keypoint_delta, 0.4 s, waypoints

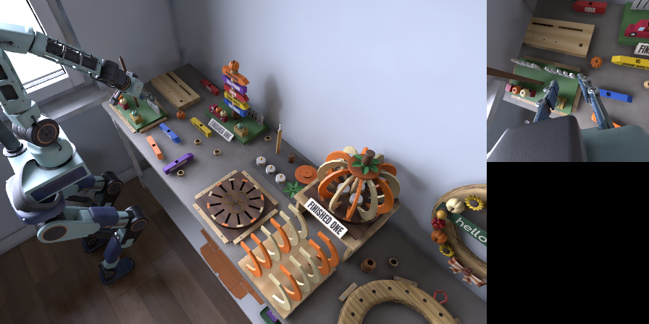R -429 906 1082, 18 84 51, 93 2 -36, 48. Base. Camera 1053, -1 78 62, 100 1 0

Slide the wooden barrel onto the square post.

R504500498504498503505495505 B500500500
